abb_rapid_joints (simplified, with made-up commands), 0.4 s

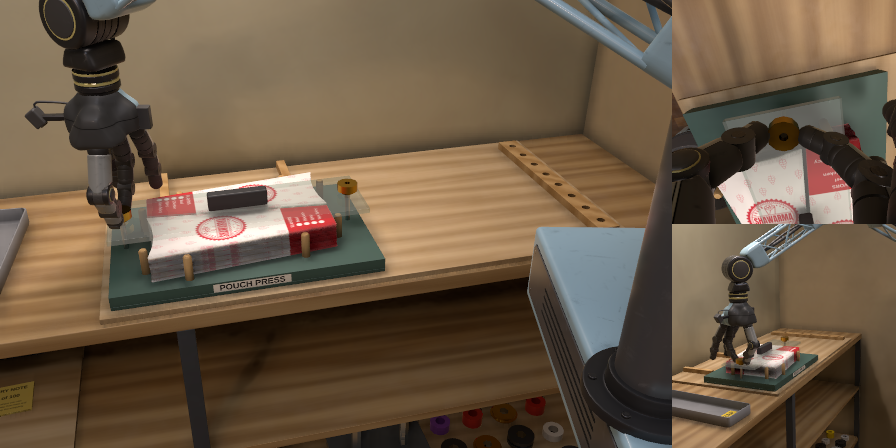R joints -60 57 3 64 -2 59 61, 471 758 104, 0 0 -100, 100 2 0, 25, tips 0 -25 175, 30 96 176, 0 23 177, -30 94 176. Torso joints 570. Camera -432 396 582, 87 4 -49, 4 -100 -1
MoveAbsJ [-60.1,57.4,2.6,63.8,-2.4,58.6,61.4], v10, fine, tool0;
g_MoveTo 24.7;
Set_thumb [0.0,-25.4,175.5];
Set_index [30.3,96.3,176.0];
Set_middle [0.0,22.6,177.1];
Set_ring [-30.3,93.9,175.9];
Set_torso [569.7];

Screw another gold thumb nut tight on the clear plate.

MoveAbsJ [-65.0,57.6,-7.0,63.7,6.8,59.1,99.8], v100, fine, tool0;
g_MoveTo 24.9;
Set_thumb [0.0,-26.2,175.1];
Set_index [30.3,96.2,176.1];
Set_middle [0.0,23.4,177.1];
Set_ring [-30.3,94.6,175.9];
